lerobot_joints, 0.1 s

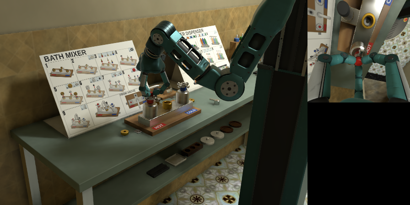R joints 59 15 117 -27 -100 -148, 239 -361 126, 1 0 -100, 23 97 0, 16, tips 0 -17 135, 14 8 135, -14 8 135. Torso joints 714. Base. Camera 985 364 526, -67 -64 -38, -69 72 1
{"j1.pos": 59.2, "j2.pos": 14.9, "j3.pos": 117.0, "j4.pos": -26.9, "j5.pos": -99.6, "j6.pos": -147.9, "grip.pos": 11, "thumb_x.pos": 0.0, "thumb_y.pos": -16.5, "thumb_z.pos": 134.9, "index_x.pos": 13.8, "index_y.pos": 8.0, "index_z.pos": 135.1, "middle_x.pos": -14.0, "middle_y.pos": 8.1, "middle_z.pos": 135.1, "t1.pos": 714.1, "forward.pos": 0.0, "left.pos": 0.0, "turn_left.pos": 0.0}

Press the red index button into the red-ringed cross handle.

{"j1.pos": 59.2, "j2.pos": 15.0, "j3.pos": 117.0, "j4.pos": -26.8, "j5.pos": -99.7, "j6.pos": -148.0, "grip.pos": 1, "thumb_x.pos": 0.0, "thumb_y.pos": -9.0, "thumb_z.pos": 130.4, "index_x.pos": 3.3, "index_y.pos": 2.0, "index_z.pos": 128.1, "middle_x.pos": -3.5, "middle_y.pos": 2.1, "middle_z.pos": 128.1, "t1.pos": 714.4, "forward.pos": -0.1, "left.pos": 0.0, "turn_left.pos": 0.0}
